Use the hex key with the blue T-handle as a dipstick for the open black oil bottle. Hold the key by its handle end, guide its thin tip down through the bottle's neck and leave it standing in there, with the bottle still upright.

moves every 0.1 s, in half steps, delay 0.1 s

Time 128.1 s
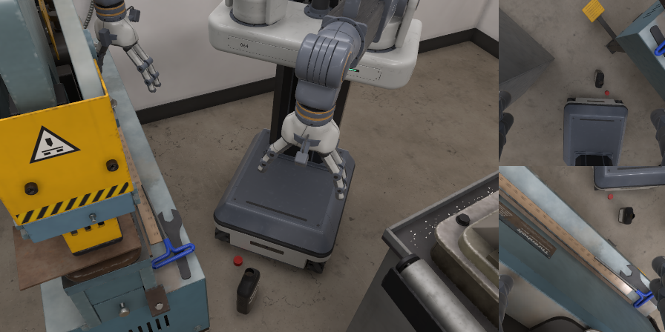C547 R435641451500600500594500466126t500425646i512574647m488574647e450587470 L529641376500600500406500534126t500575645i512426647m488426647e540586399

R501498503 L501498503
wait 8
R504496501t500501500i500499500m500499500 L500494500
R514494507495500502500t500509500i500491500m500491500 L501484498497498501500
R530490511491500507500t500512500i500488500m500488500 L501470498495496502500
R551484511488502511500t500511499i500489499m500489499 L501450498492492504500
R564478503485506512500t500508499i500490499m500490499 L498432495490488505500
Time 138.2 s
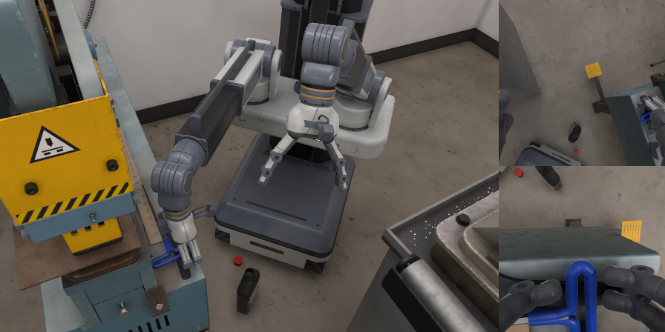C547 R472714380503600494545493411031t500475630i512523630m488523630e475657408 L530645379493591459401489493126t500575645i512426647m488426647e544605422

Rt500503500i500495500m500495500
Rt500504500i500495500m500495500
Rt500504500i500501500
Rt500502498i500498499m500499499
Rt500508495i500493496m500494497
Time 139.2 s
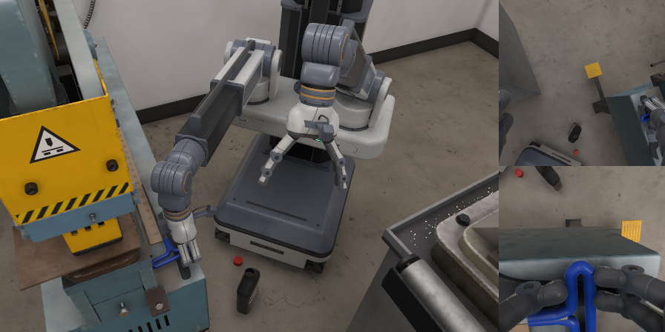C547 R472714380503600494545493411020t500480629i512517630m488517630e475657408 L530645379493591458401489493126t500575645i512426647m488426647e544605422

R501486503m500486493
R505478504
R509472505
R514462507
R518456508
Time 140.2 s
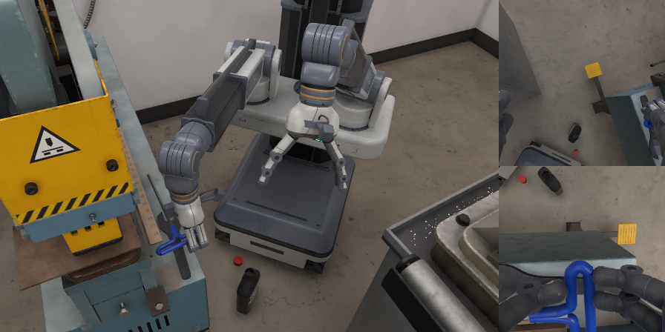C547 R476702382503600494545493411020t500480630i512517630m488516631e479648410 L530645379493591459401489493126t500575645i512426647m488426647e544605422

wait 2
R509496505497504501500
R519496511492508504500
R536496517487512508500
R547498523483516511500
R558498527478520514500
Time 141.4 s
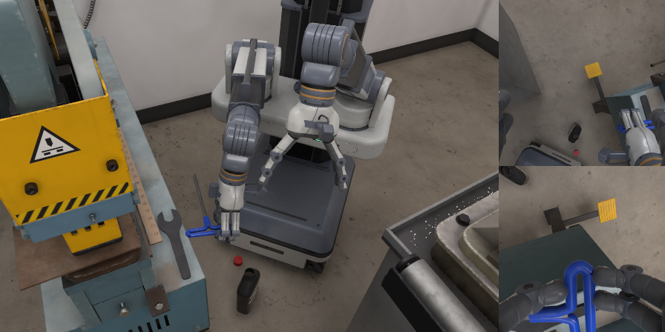C547 R494703387483594469524473407020t500480630i512516630m488516631e504652430 L530645379493591459401489493126t500575645i512426647m488426647e544605422

R522510461475524517500
R523516464475524517500
R526518469473524516500
R528522474473524516500t500516490i500488494m500486491
R532528481473526516500
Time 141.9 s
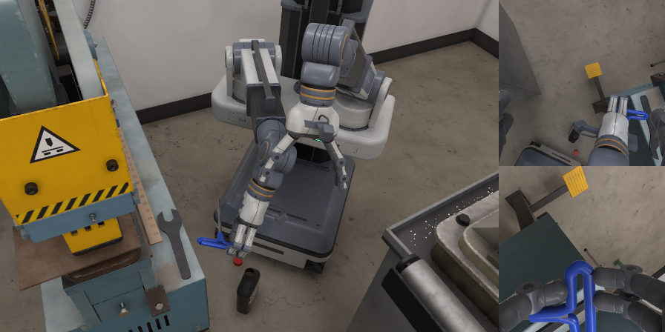C547 R500707377462580454507453412020t500480630i512516630m488516631e520662429 L530645379493591458401489493126t500575645i512426647m488426647e544605422

R532532488473526516500
R533534497473524516500
R532536505473524516500
R531540515473524516500
R526542522473526516500
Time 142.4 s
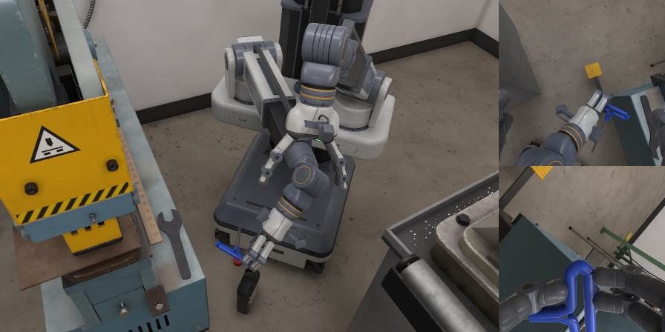C547 R508716374440561448496433425020t500480630i512516630m488516630e537679430 L530645379493591458401489493126t500575645i512426647m488426647e544605422

R524540529473526516500
R522538535474526514500
R516538544476526515500
R513538549475526517500
R509534552473524516500
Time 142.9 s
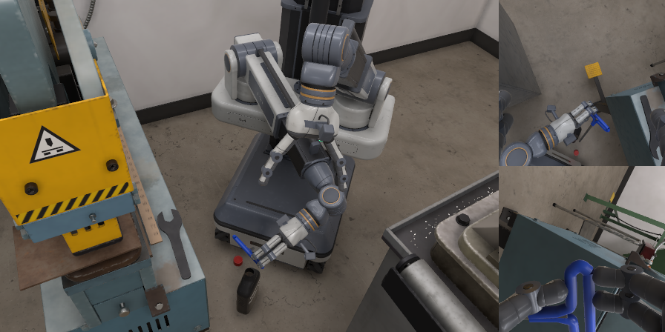C547 R513728384420537453491415448020t500480630i512516630m488516630e553703436 L530645379493591459401489493126t500575645i512426647m488426647e544605422

R506528557474524514500
R502524560476526515500
R499522563475526517500
R495518564473526516500
R492514565474526514500
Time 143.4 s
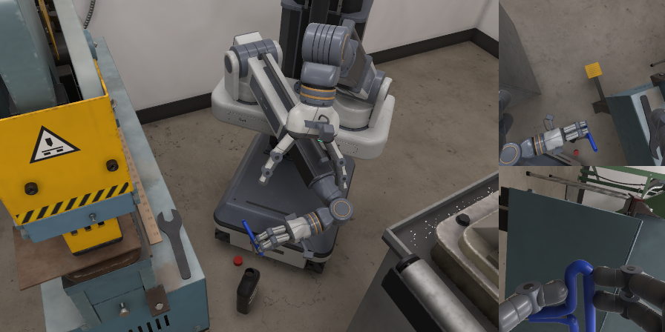C547 R514734398408517465495405469020t500480630i512516630m488516630e559717441 L530645379493591459401489493126t500575645i512426647m488426647e544605422

R490512564476526515500
R488508564476526515500
R490504558478524514500
R492504548481522512500
R494502534487516508500
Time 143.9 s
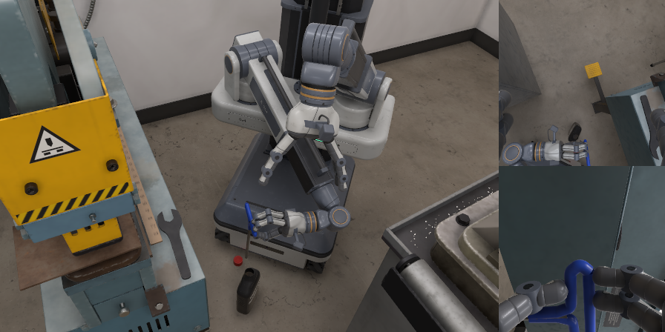C547 R511737415401498485503400492019t500480630i512516630m488516630e560728445 L530645379493591459401489493126t500575645i512426647m488426647e544605422

R494500523492510506500
R498498512495504502500
R499498504
R500498500500502500500
hold
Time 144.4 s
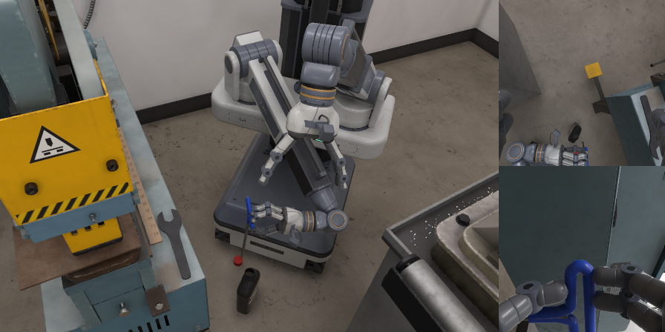C547 R510738421401493493507400500019t500480629i512516630m488516630e559732445 L530645379493591458401489493126t500575645i512426647m488426647e544605422

hold
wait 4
R498498499
hold
hold
Ri500488495
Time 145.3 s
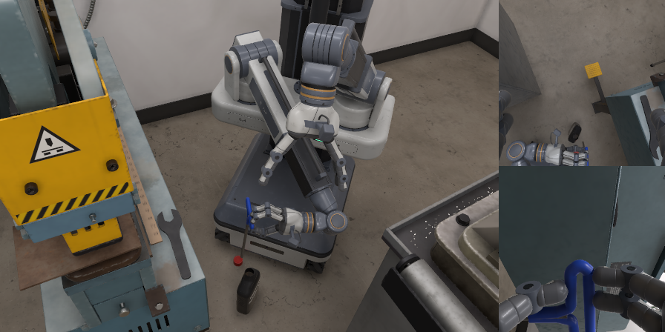C547 R509738421400493494507400500019t500480629i512516630m488516630e559732444 L530645379493591458401489493126t500575645i512426647m488426647e544605422

R501500503501500498500
R504508501499500496500
R506516502500502494500
R508522503501504490500
R508522503501504490500
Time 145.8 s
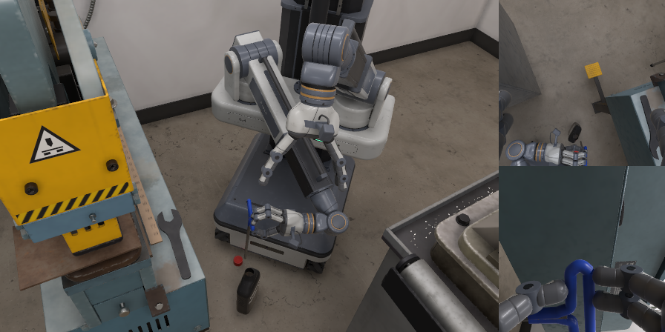C547 R510741421400496495504400500019t500480629i512516630m488516630e560732444 L530645379493591458401489493126t500575645i512426647m488426647e544605422

R506520502501504492500
R504512501
R502502501501500498500
hold
hold
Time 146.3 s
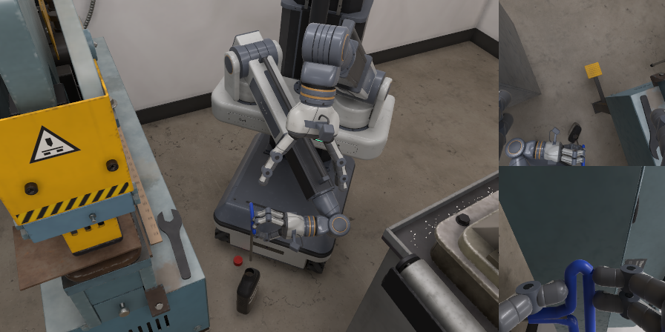C547 R511745421400501497499400499019t500480629i512516630m488516630e561733443 L530645379493591458401489493126t500575645i512426647m488426647e544605422

R500500500e500502500 L499500502e500504500
R500506500 L499506502
R499514502e500516500 L499514502e500516500
R499522502e500524500 L499522502e500524500
R500532500e500534500 L499532502e500534500
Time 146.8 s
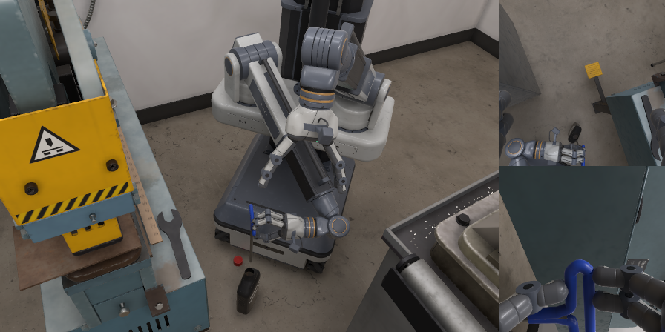C547 R511747421400501497499400499019t500480629i512516630m488516630e561735443 L530648379493591458401489493126t500575645i512426647m488426647e544607422

R500540500e501540498 L499538502e502540501
R499546502e500546500 L499544502e502546501
R499546502e500548500 L499546502e502548501
R499542502e500544500 L501542503e502546501
R500542500e501544498 L501542503e502546501
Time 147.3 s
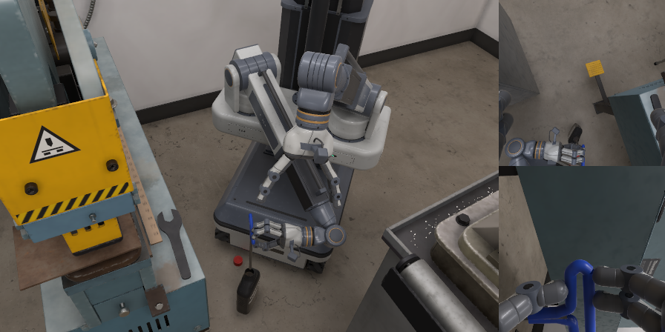C547 R511759421400501497499400499019t500480629i512516630m488516630e561746443 L530660379493591459401489493126t500575645i512426647m488426647e544618422

R500540500e501544498 L500542500e500544500
R500544500e501546498 L500544500e501546498
R499544502e500546500 L499544502e500546500
R499544502e500546500 L499542502e502546501
R500542500e501544498 L499542502e500544500
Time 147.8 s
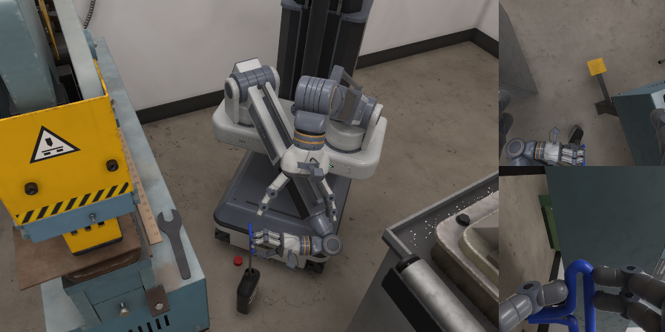C547 R511772421400501497499400499019t500480629i512516630m488516630e561759443 L530672379493591458401489493126t500575645i512426647m488426647e544630422

R500542500e501544498 L499544502e502546501
R500544500e501544498 L499544502e502546501
R499544502e500546500 L499544502e502546501
R501546503e500548500 L502546501e502548501
R502546501e501546498 L502546501e502548501
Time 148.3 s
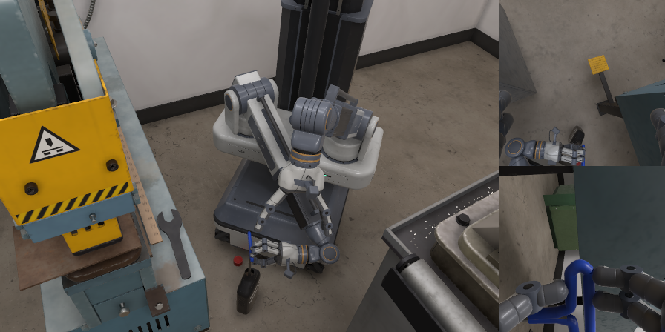C547 R511784421400501497499400499019t500480629i512516630m488516630e561771443 L530684379493591458401489493126t500575645i512426647m488426647e544643422

R500544500e501546498 L499542502e500546500
R500544500e500544500 L499542502e500546500
R499542502e500544500 L499542502e500544500
R499542502e500542500 L500542500e500546500
R500540500e500542500 L499542502e500544500
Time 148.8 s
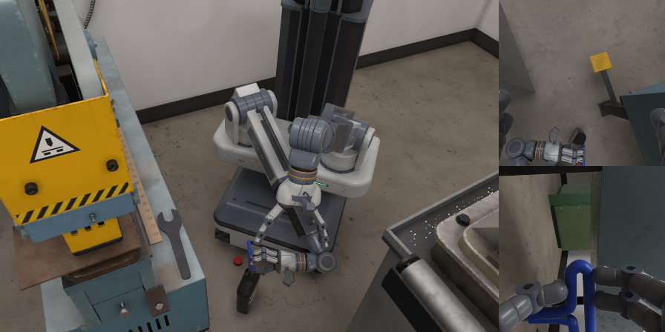C547 R511797421400501497499400499019t500480629i512516630m488516630e561784443 L530697379493591458401489493126t500575645i512426647m488426647e544655422

R500534500e501536498 L499536502e502538501
R500536500e501538498 L499536502e500540500
R500542500e501544498 L500540500e500544500
R500542500e501544498 L500540500e502544501
R499534502e500536500 L501534503e502538501
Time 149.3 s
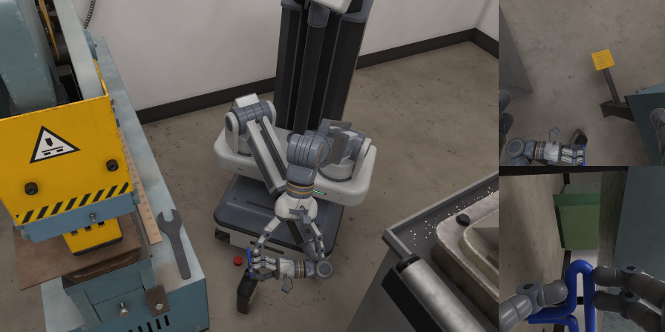C547 R511808421400501497499400499019t500480629i512516630m488516630e561795443 L530708379493591458401489493126t500575645i512426647m488426647e544667422

R499524502e500528500 L501526503e501530498
R500514500 L500516500
R500506500e501508498 L500506500e500508500
hold
L499500502
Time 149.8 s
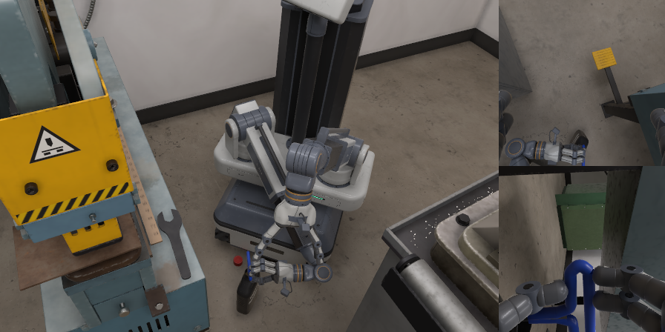C547 R511813421400501497499400499019t500480629i512516630m488516630e561801443 L530713379493591458401489493126t500575645i512426647m488426647e544673422

hold
hold
R500506500501502498500
R498514499499504496500
R496522501498504493500
R493528502499504491500
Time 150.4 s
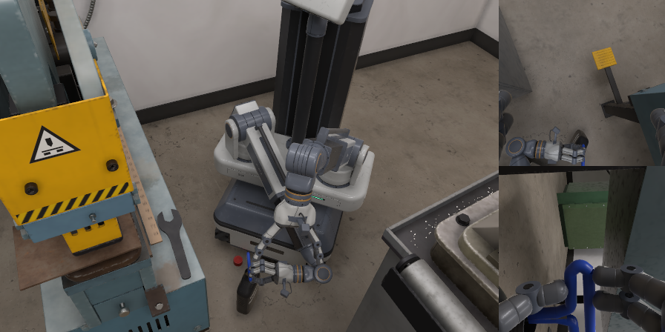C547 R511815421400503498497400499019t500480629i512516630m488516630e561802442 L530713379493591458401489493126t500575645i512426647m488426647e544673422

R495526502501504492500
R496518501500504494500
hold
R500500500
hold
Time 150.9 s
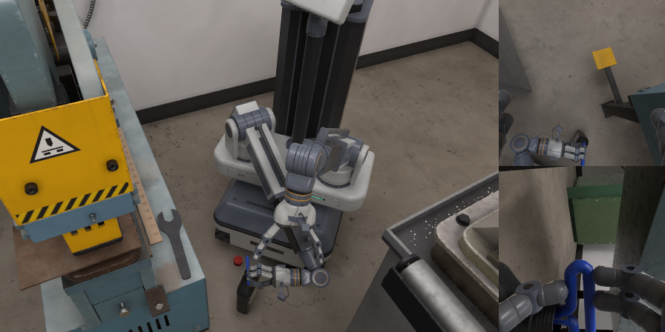C547 R510820421400508501492400499019t500480629i512516630m488516630e560804440 L530713379493591458401489493126t500575645i512426647m488426647e544673422

hold
Rt500512493i500490495m500489494
Rt500504498i500496499m500496498
Rt500499500i500501500m500501500
Rt500498500i500502500m500502500
Rt500497500i500503500m500504500
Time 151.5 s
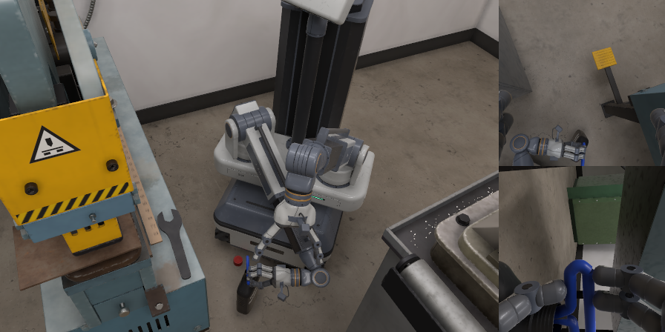C547 R510820421400509501491400499021t500478630i512517631m488516630e560804440 L530713379493591458401489493126t500575645i512426647m488426647e544673422

Rt500496500i500505500m500505500
Rt500493500i500510500m500510500
hold
Rt500497500
hold
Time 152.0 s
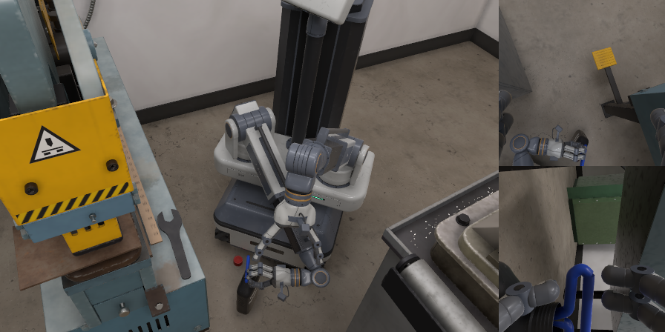C547 R510820421400509501491400499037t500472630i512526631m488525630e560804440 L530713379493591458401489493126t500575645i512426647m488426647e544673422

hold
hold
hold
R500496500
hold
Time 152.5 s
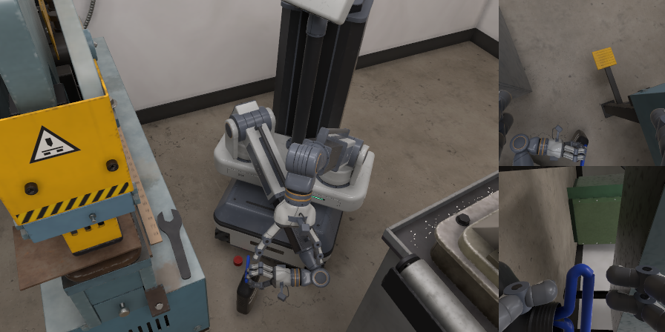C547 R510820421400509501491400499040t500471630i512528631m488528630e560804440 L530713379493591458401489493126t500575645i512426647m488426647e544673422

R500494500
hold
R499496502
R502496501
R509494499
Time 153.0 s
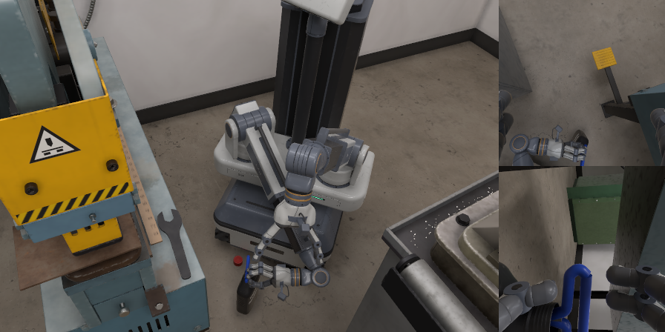C547 R510820421400509501491400499040t500471630i512528631m488528630e560804440 L530713379493591458401489493126t500575645i512426647m488426647e544673422

R518492498499496497500
R536484494500492494500
R555474489501490492500
R569462484501488492500
R572454481500486489500
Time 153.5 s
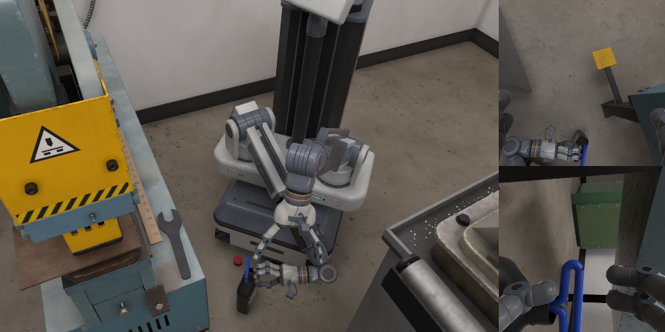C547 R518817420401512496488401499040t500471630i512528631m488528630e566799441 L530713379493591458401489493126t500575645i512426647m488426647e544673422

R561456483499488491500
R542468489500492494500
R521482495
hold
hold
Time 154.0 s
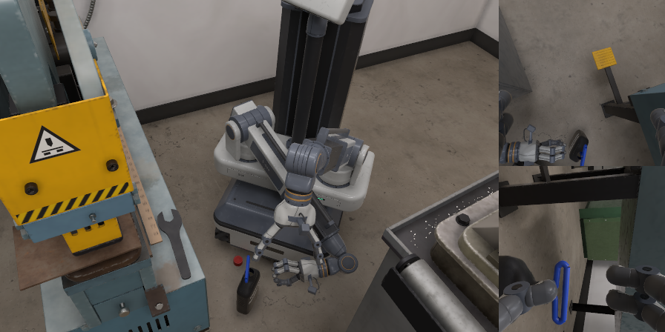C547 R531808416403519488481402497040t500471630i512528631m488528630e577789443 L530713379493591458401489493126t500575645i512426647m488426647e544673422

hold
hold
hold
hold
R500498500
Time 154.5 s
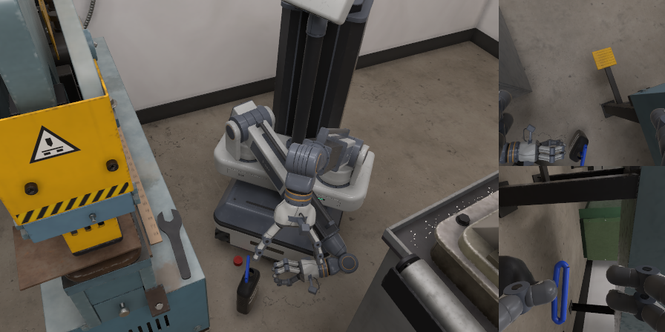C547 R531808416402519488482402497040t500471630i512528631m488528630e577789443 L530713379493591458401489493126t500575645i512426647m488426647e544673422

hold
hold
hold
hold
hold
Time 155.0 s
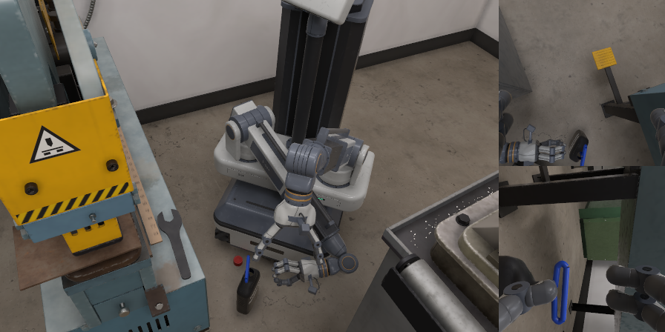C547 R531808416402519488482402497040t500471630i512528631m488528630e577789442 L530713379493591458401489493126t500575645i512426647m488426647e544673422

done
